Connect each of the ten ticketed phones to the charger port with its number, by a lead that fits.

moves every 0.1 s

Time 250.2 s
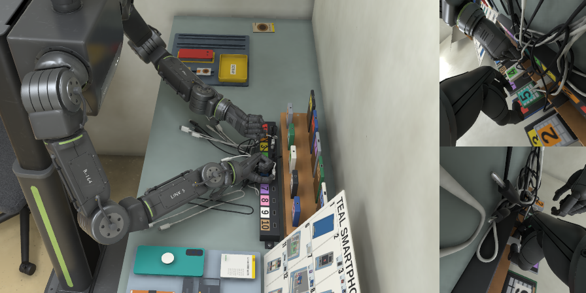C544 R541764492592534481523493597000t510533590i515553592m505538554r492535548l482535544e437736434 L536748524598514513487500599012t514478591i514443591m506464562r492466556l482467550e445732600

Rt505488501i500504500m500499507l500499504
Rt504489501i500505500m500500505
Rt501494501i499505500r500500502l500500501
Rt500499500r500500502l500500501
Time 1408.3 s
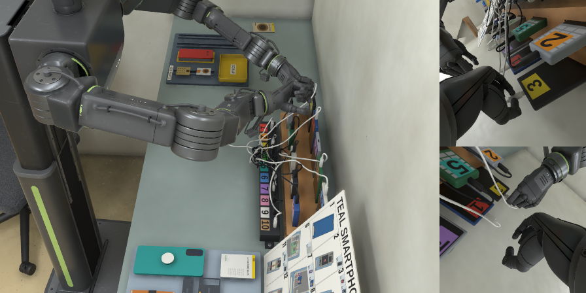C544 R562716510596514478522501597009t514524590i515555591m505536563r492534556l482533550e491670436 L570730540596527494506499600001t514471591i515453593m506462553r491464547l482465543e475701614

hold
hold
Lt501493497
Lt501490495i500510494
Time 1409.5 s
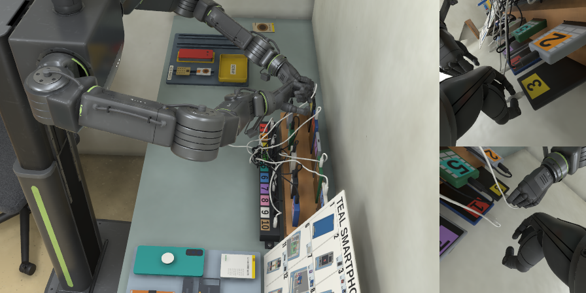C544 R562716510596514478522501597009t514524590i515555591m505536563r492534556l482533550e491670436 L570730540596527492509499600001t513471591i516453593m506462553r491464547l482465543e476700615

L499501499500496500500t503487493i502514491m500500499r500500499
L499500499500501500500
L499500500t503484491i503516489
L499500500500501500500t504482489i504518487
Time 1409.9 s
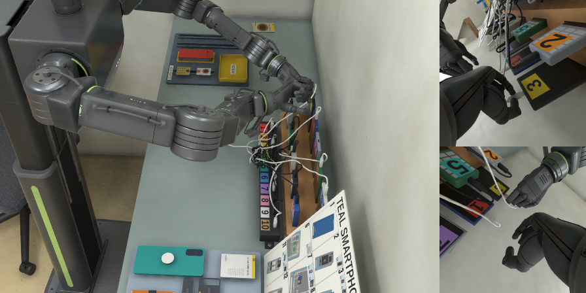C544 R562716510596514478522501597009t514524590i515555591m505536563r492534556l482533550e491670436 L570730540596527493507499600001t513471591i516453593m506462552r491464546l482465543e475701614

Lt504480488i504519485
L499500500t504479486i504521483
Lt504478485i505522482
hold
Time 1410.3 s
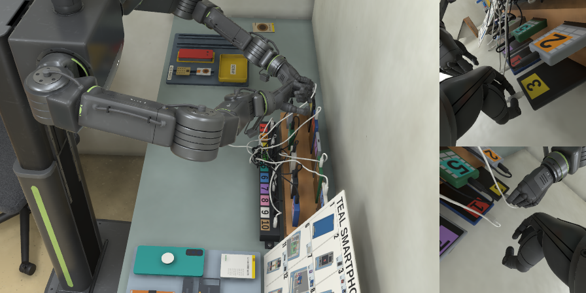C544 R562716510596514478522501597009t514524590i515555591m505536563r492534556l482533550e491670436 L570730540596527494507499600001t513471591i516453593m506462552r491464546l482465543e475701614

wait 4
L499500499
hold
hold
L500500499
hold
hold
L499500499
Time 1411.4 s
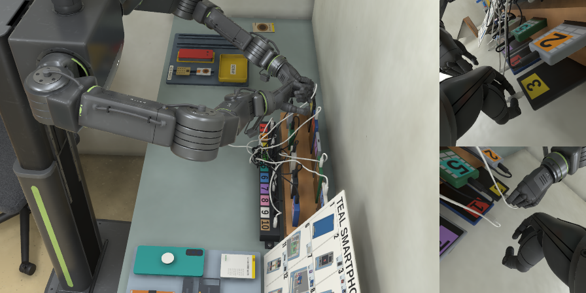C544 R562716510596514478522501597009t514524590i515555591m505536563r492534556l482533550e491670436 L570730540596527494506499600001t513471591i516453593m506462552r491464546l482465543e475701614

hold
hold
hold
hold
hold
L500500499
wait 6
L500500499
hold
hold
hold
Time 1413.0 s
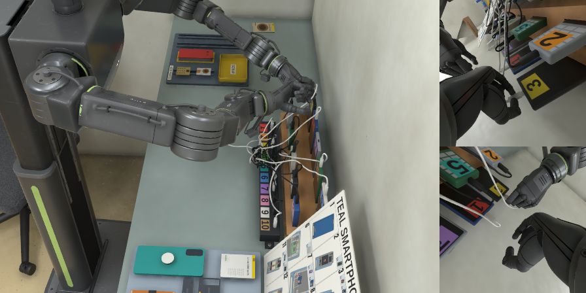C544 R562716510596514478522501597009t514524590i515555591m505536563r492534556l482533550e491670436 L570730540596527494506499600001t513471591i516453593m506462552r491464546l482465543e476701614

hold
L499500498
hold
hold
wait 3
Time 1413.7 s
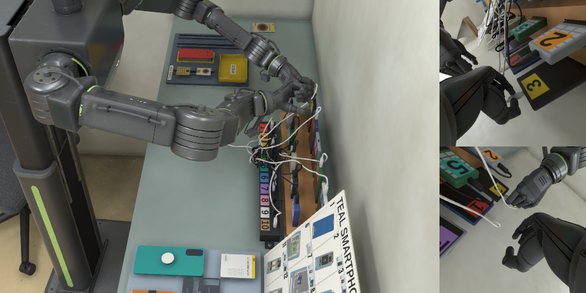C544 R562716510596514478522501597009t514524590i515555591m505536563r492534556l482533550e491670436 L570730540596527494506499600001t513471591i516453593m506462552r491464546l482465543e476701614

L499500498
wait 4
L499500497
hold
hold
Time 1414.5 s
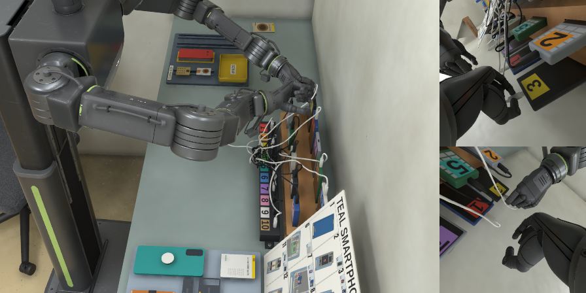C544 R562716510596514478522501597009t514524590i515555591m505536563r492534556l482533550e491670436 L570730540596527494506499600001t513471591i516453593m506462552r491464546l482465543e476701614

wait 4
L498500497
hold
hold
hold
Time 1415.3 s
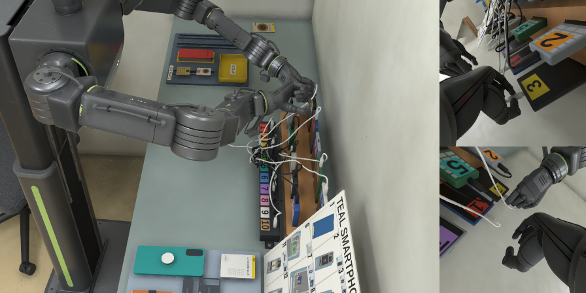C544 R562716510596514478522501597009t514524590i515555591m505536563r492534556l482533550e491670436 L570730540596527494506499600001t513471591i516453593m506462552r491464546l482465543e476701614

L499500498500501500500
L499500499500502500500
L499501500
L499501500500503500500
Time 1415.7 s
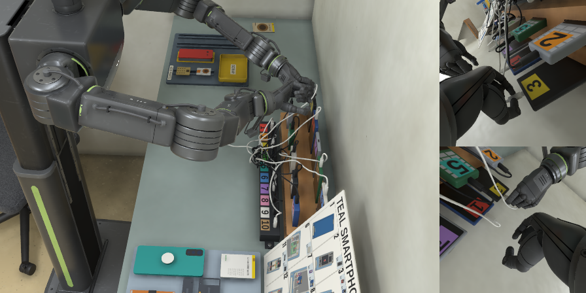C544 R562716510596514478522501597009t514524590i515555591m505536563r492534556l482533550e491670436 L570730540596527493508499600001t513471591i516453593m506462552r491464546l482465543e476700614

L499501500500504500500
L499501499500505500500
L499502498500500500500
L499502499500496501500
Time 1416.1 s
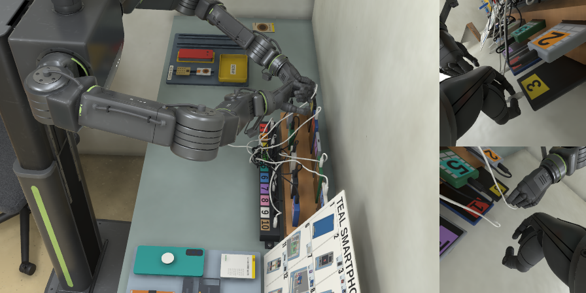C544 R562716510596514478522501597009t514524590i515555591m505536563r492534556l482533550e491670436 L570730540596527489512499599001t513471591i516453593m506462552r491464546l482465543e477698615

hold
L499502499500499500500
hold
L499501500500502500500
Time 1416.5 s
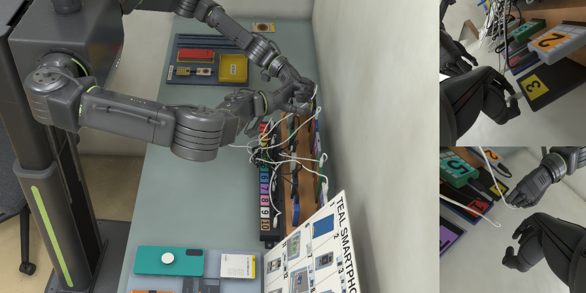C544 R562716510596514478522501597009t514524590i515555591m505536563r492534556l482533550e491670436 L570730540596527492509499600000t512471591i516453593m506462552r491464546l482465543e477700614

hold
hold
hold
hold
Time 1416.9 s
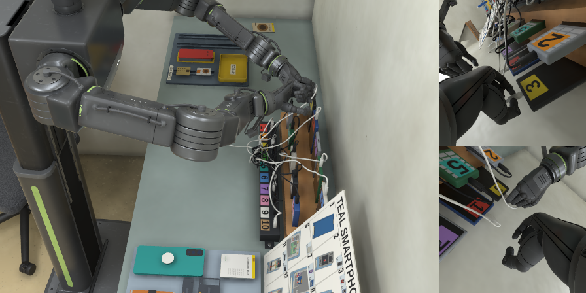C544 R562716510596514478522501597009t514524590i515555591m505536563r492534556l482533550e491670436 L570730540596527491510499600000t512470591i516453593m506462552r491464546l482465543e477699615

L499500499
hold
hold
L499500500t506474480i506525477m500500501
Lt507473479i507526475
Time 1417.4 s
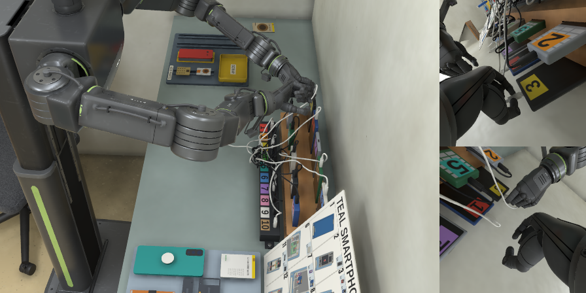C544 R562716510596514478522501597009t514524590i515555591m505536563r492534556l482533550e491670436 L570730540596527491510499600000t512470591i516453593m506462552r491464546l482465543e477699614

L499501501500502500500
L499501501500503500500
L499501500500500500500
L499502500500497500500
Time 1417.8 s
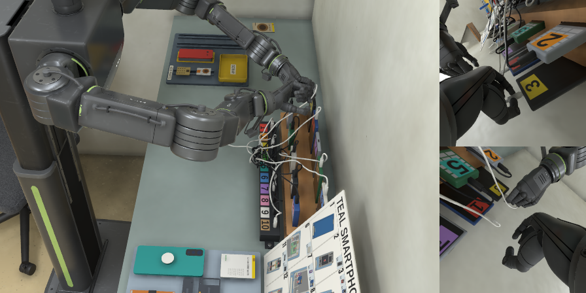C544 R562716510596514478522501597009t514524590i515555591m505536563r492534556l482533550e491670436 L570730540596527489512499599000t512470591i515453593m506462553r491464546l482465543e477697615

L499502500500498500500
L499503501500501500500
hold
L500503501500500500500
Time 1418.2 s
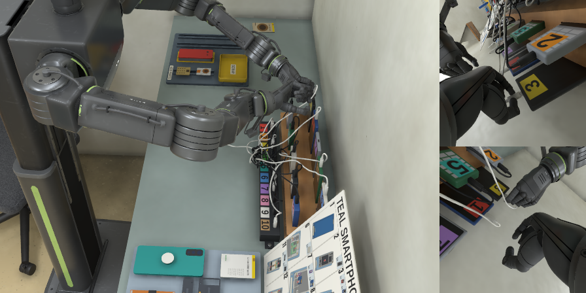C544 R562716510596514478522500597009t514524590i515555591m505536563r492534556l482533550e491670436 L570731540596527490511499599000t512470591i515453593m506462553r491464546l482465543e477698615

hold
hold
hold
hold
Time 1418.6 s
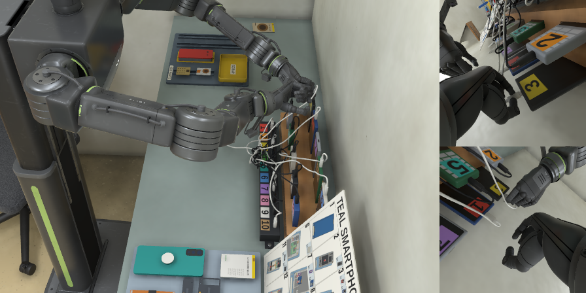C544 R562716510596514478522500597009t514524590i515555591m505536563r492534556l482533550e491670436 L570731540596527490511499599000t512469591i515453593m506462553r491464546l482465543e477698615

hold
hold
hold
hold
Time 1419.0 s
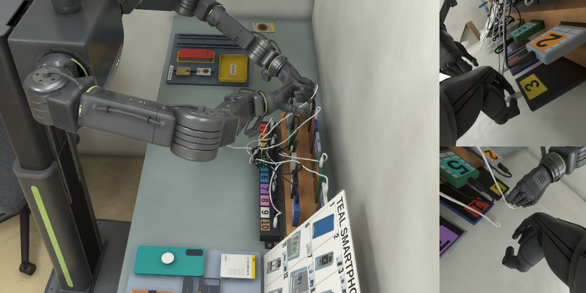C544 R562716510596514478522500597009t514524590i515555591m505536563r492534556l482533550e491670436 L570731540596527490511499599000t512469591i515453593m506462553r491464546l482465543e477698615

hold
hold
hold
hold
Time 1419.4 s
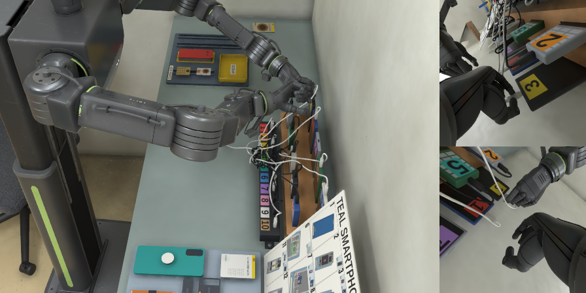C544 R562716510596514478522500597009t514524590i515555591m505536563r492534556l482533550e491670436 L570731540596527490511499599000t512469591i515453593m506462553r491464546l482465543e477698615

hold
hold
hold
hold
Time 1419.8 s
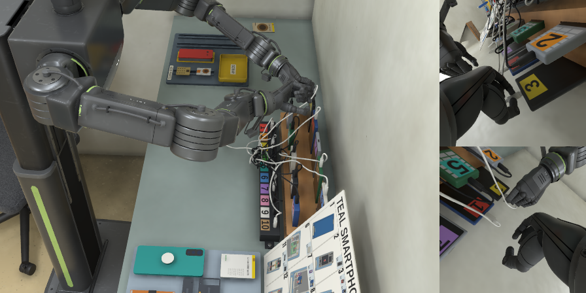C544 R562716510596514478522500597009t514524590i515555591m505536563r492534556l482533550e491670436 L570731540596527490511499599000t512469591i515453593m506462553r491464546l482465543e477698615

hold
hold
hold
hold
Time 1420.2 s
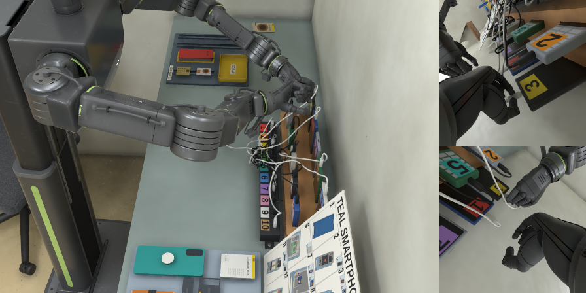C544 R562716510596514478522500597009t514524590i515555591m505536563r492534556l482533550e491670436 L570731540596527490511499599000t512469591i515453593m506462553r491464546l482465543e477698615

hold
hold
hold
hold
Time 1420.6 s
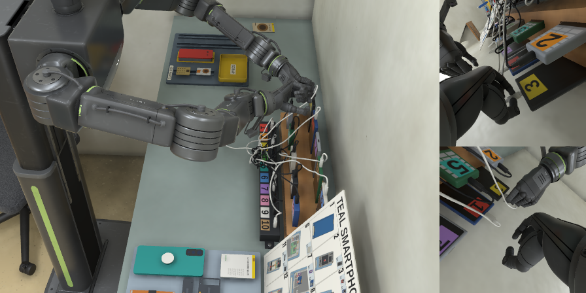C544 R562716510596514478522500597009t514524590i515555591m505536563r492534556l482533550e491670436 L570731540596527490511499599000t512469591i515453593m506462553r491464546l482465543e477698615

hold
hold
hold
hold
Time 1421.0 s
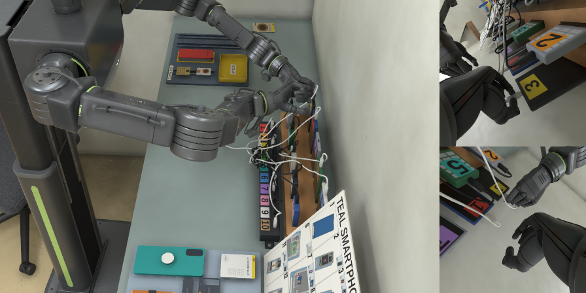C544 R562716510596514478522500597009t514524590i515555591m505536563r492534556l482533550e491670436 L570731540596527490511499599000t512469591i515453593m506462553r491464546l482465543e477698615

hold
hold
hold
hold
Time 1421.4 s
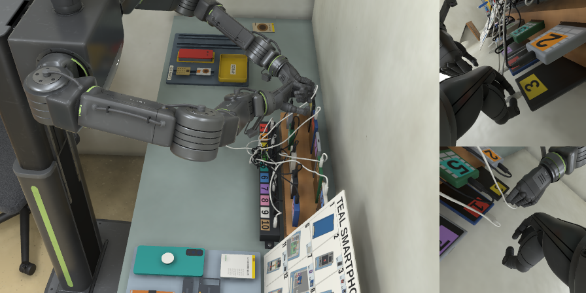C544 R562716510596514478522500597009t514524590i515555591m505536563r492534556l482533550e491670436 L570731540596527490511499599000t512469591i515453593m506462553r491464546l482465543e477698615

hold
L499503501500502500500t508473477i508527474
L499504502500504500500t508472476i508528473
L499505502500500500500
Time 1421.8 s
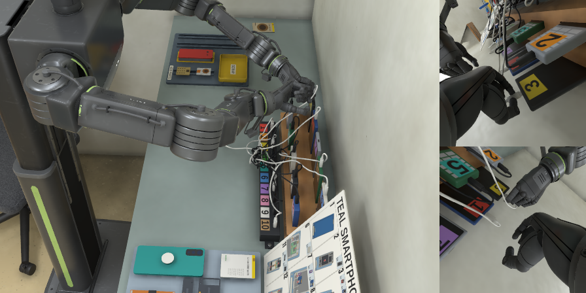C544 R562716510596514478522500597009t514524590i515555591m505536563r492534556l482533550e491670436 L570731540596527489512499599000t512469591i515453593m506462553r491464546l482465543e477697615

L500506502500495500500
L499507501500496500500i508529472
L500507502500500500500
L500507503
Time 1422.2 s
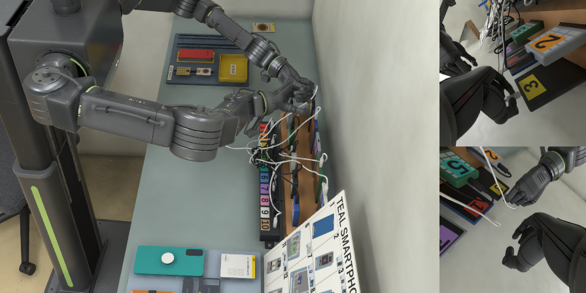C544 R561716510596514478522500597009t514524590i515555591m505536563r492534556l482533550e491670436 L570731540596527491510500600000t511468591i515452593m506462553r491464546l482465543e476700614

hold
hold
L499504502501500501500
hold
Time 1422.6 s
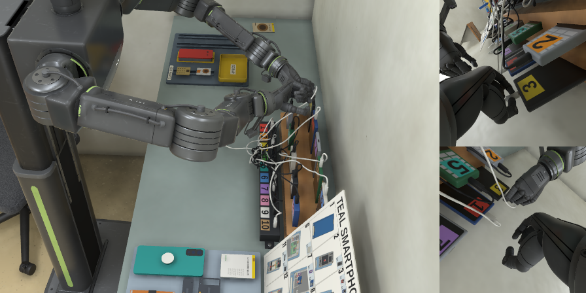C544 R562716510596514478522500597009t514524590i515555591m505536563r492534556l482533550e491670436 L570732540596526489511500599000t510467590i515451593m506462553r491464546l482465543e477699615

L500504502
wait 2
L499502500
L499499499t509474478i508529473r500500501
Lt508480485i506523481m500501502l500500501
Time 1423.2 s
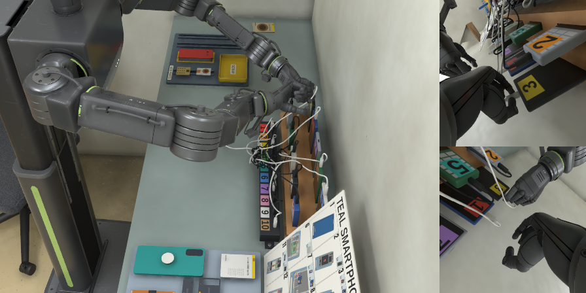C544 R562716510596514478522500597009t514524590i515555591m505536563r492534556l482533550e491670436 L570732540596527489511499599000t510467590i515451593m506462553r491464547l482465543e477698615

L499499499t505496497i502508494m500500505r500501503l500501503
L498499499t504507500i500495498m500502507r500502507l501503505
Lt504509500i499493498m500501507r500501504l501502505
Lt503509501i499492499
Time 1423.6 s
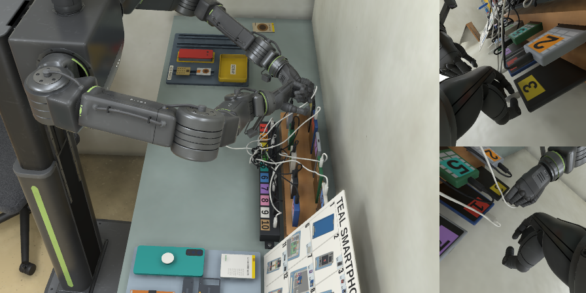C544 R562716510596514478522501597009t514524590i515555591m505536563r492534556l482533550e491670436 L570732540596527489511499599001t513471590i515450591m506464559r492466551l482467546e477698615

Li499495500r500500502l500500502
Lt500501500i500499500
L499498499l500500501
L499494498500498499500r500500502
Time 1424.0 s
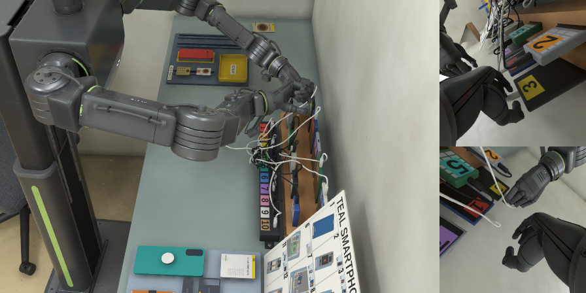C544 R562716510596514478522501597009t514524590i515555591m505536563r492534556l482533550e491670436 L570732540596527489511499599011t515477591i514444591m506464562r492466554l482467549e477698615

L499490498499496499500
L499487497499495499500
L500487498499495499500
L499490499500496499500
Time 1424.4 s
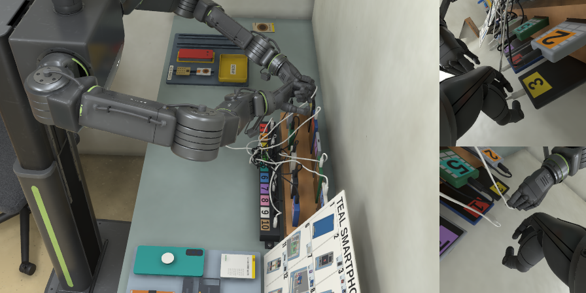C544 R562716510596514478522501597009t514524590i515555591m505536563r492534556l482533550e491670436 L570728540596527493507500600010t515477590i515444591m506464562r492466555l482467550e476700614

L499494499
hold
L499499499
hold
hold
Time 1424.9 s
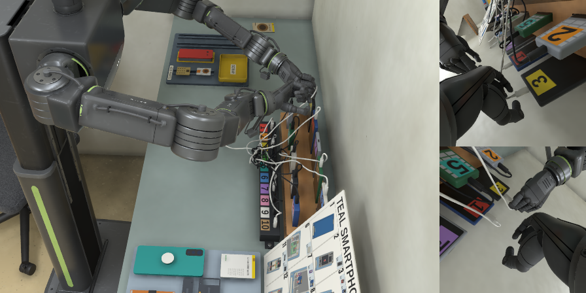C544 R562716510596514478522501597009t514524590i515555591m505536563r492534556l482533550e491670436 L570727540596526495505500600010t515477590i515444591m506464562r492466555l482467550e475701614

L499499498
L499499496t500498500i500502501
Lt500496500i500504501
Li501504500
Lt500497500i501505500
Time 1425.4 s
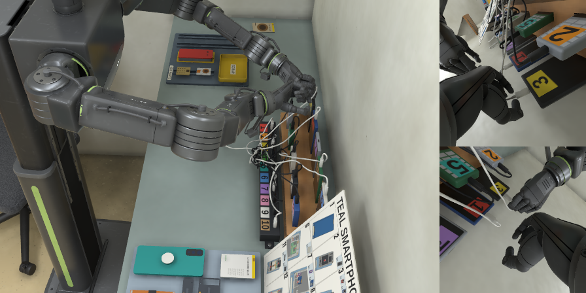C544 R562716510596514478522501597009t514524590i515555591m505536563r492534556l482533550e491670436 L571727539596526495505500600006t515474591i515447592m506464562r492466555l482467550e476702614

Lt500498500i501505500
Li500505500
Lt500498500i500505500
Lt499497500i500505500
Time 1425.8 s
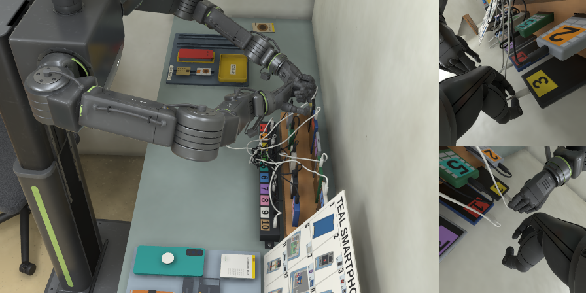C544 R562716510596514478522501597009t514524590i515555591m505536563r492534556l482533550e491670436 L571727539596526495505500600001t515472591i515453592m506464562r492466555l482467550e476702614

Lt500496500i501505500
Lt500500499i500501499
Lt502488493i503512492m500500499r500500499
Lt504477484i505521482m500500498r500500497l501500498
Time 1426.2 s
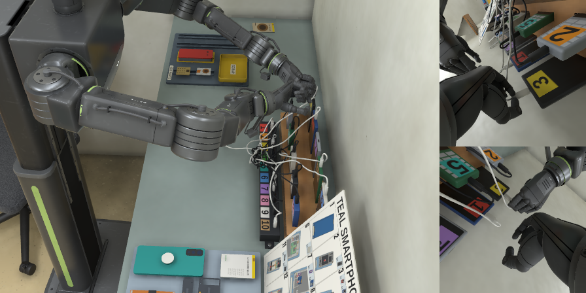C544 R562716510596514478522501597009t514524590i515555591m505536563r492534556l482533550e491670436 L571727539596526495505500600000t514471591i516455592m506464562r492466555l482467550e476702614

Lt505471477i507525476m500500497
L499501501t505473478i506523478
L499502503m500500497r500500498l501500498
L498504504t506474478i507524477r500500498
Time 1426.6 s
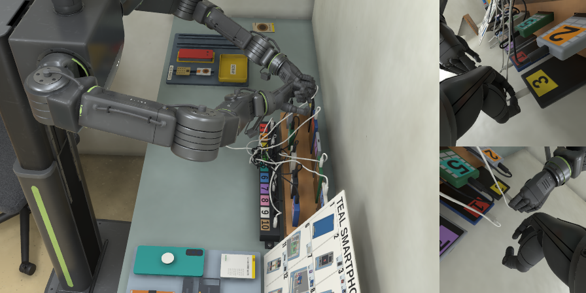C544 R562716510596514478522500597009t514524590i515555591m505536563r492534556l482533550e491670436 L571727539597526495505500600000t514468590i516457591m506464559r492466552l483467547e475702614

L498506504t506473477i507524476m500500497r500500498l500500498
L499507504
L499509504i507525475m500500497r500500498l500500498
L499510504
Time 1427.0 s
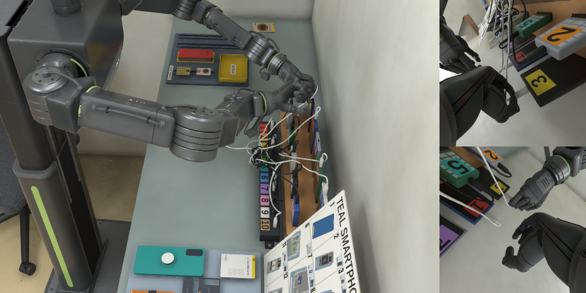C544 R561716510596514478522500597009t514524590i515555591m505536563r492534556l482533550e491670436 L570727540597525495505500600000t513466591i516456592m506464555r492466550l482467545e475702614

L499511504
Lm500499499r500499498l500499499
L500511503
hold
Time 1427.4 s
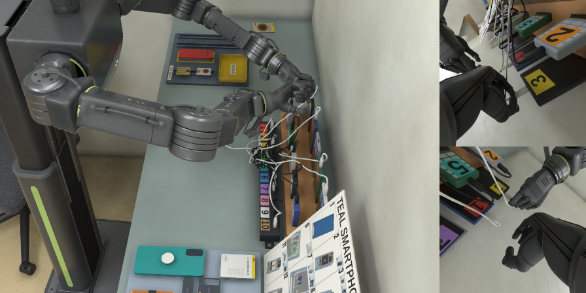C544 R561716510597514478522500597009t514524590i515555591m505536563r492534556l482533550e491670436 L570727540597525495505501600000t513465591i516455592m506463553r492465548l482466544e475702614

hold
L500509502
L500506501m500499499r499499499l500499499
L499504501
L499501500
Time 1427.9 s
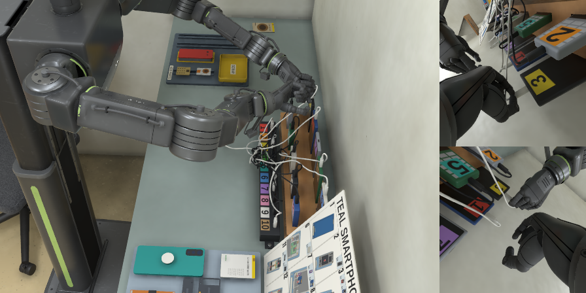C544 R562716510596514478522500597009t514524590i515555591m505536563r492534556l482533550e491671436 L570727540597525495505500600000t513465591i516455592m506462553r491464547l482465543e475702614

L499499500
L499497499
L498497499
hold
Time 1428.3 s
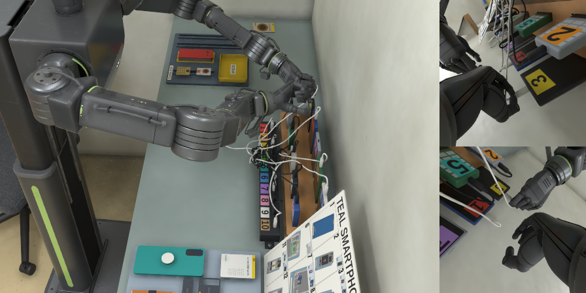C544 R562716510596514478522501597009t514524590i515555591m505536563r492534556l482533550e491670436 L570727540596526495505500600000t514466591i516455592m506462553r491464547l482465543e475701614

L498498499500500500500
L498499499t506475477
L498500499t504481484i505520483m500501502r500500501l500500501
Lt502497495i501504495m499501505r500501503l501501505
Lt501509500i499491499m499501508r500501505l501501504
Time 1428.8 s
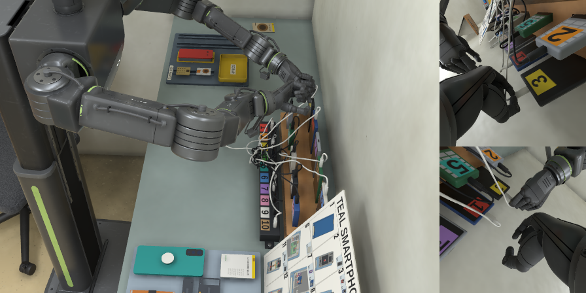C544 R562716510596514478522501597009t514524590i515555591m505536563r492534556l482533550e491670436 L570727540596526495505500600000t514467590i516456591m506463554r491465548l482465544e475701614

Lt500512501i498488500m500501507l501502506
Lt500512502i498487501
Lt500507500i499492501m500500502r500500502l500501502
Lt500501500m500500501l500500501
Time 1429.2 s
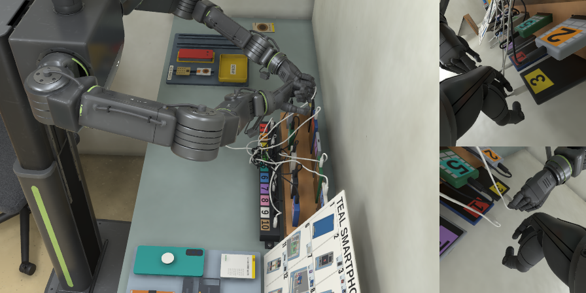C544 R562716510596514478522501597009t514524590i515555591m505536563r492534556l482533550e491670436 L570727540596526495505500600013t514479591i514442591m505464562r491465553l482467549e475701614

L498499499r500500502
L493498499m500500501
L486496500i500500501
L478493500
L473492501i500502500r500501501
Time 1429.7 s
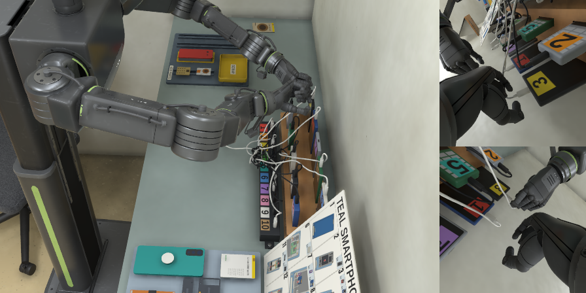C544 R562716510596514478522501597009t514524590i515555591m505536563r492534556l482533550e491670436 L567726540596526495505500600012t514477591i514442592m505464562r491465554l482467550e473702616

L478493500
L487496500
Li500501500
hold
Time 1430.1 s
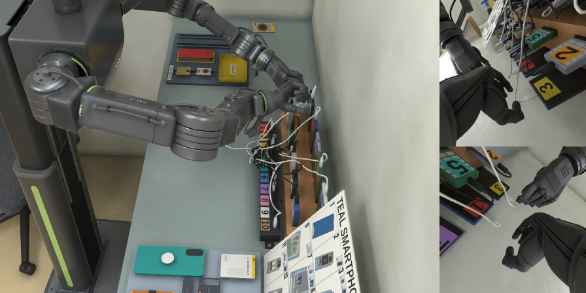C544 R562716510596514478522501597009t514524590i515555591m505536563r492534556l482533550e491670436 L562725541596526495505500600011t514477591i514443592m505464562r491466555l482467550e469702618

hold
hold
R496493490 L489496502
R494487479501499499500e494489482 L479492506500500501500
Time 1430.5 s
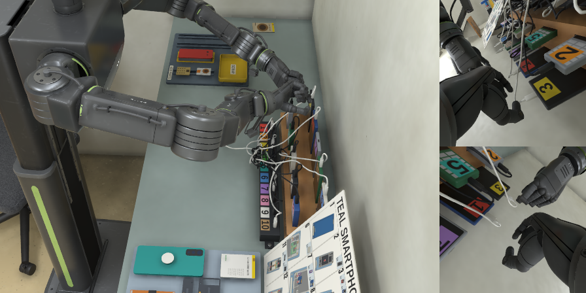C544 R562716510596514478522501597009t514524590i515555591m505536563r492534556l482533550e491670436 L561725541596526495505500600011t514477591i514444592m505464562r491466555l482467550e469702619

R491480465 L464490509501502504500e481486520
R488478455 L454489510503504509500e481473526
R486480447 L452494507505507514500e488462526
R486485443 L455500504506508518500e497453522
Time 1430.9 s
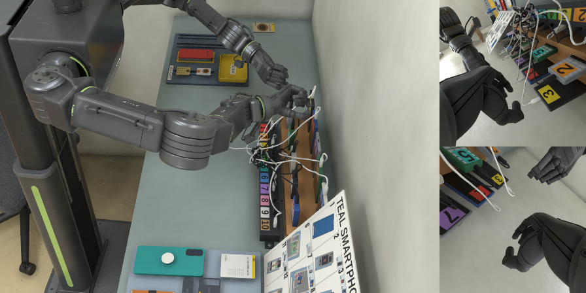C544 R559710499597514479521500598009t514524590i515555591m505536563r492534556l482533550e486664423 L551722544595532494507499600011t514477591i514444592m505464562r491466555l482467550e463696626

R486492442 L462505502507509521500e504453515
R487500443 L466508500507509523500e506459510
R488506450 L468510499507510523500
R490509459 L469510498507510523500
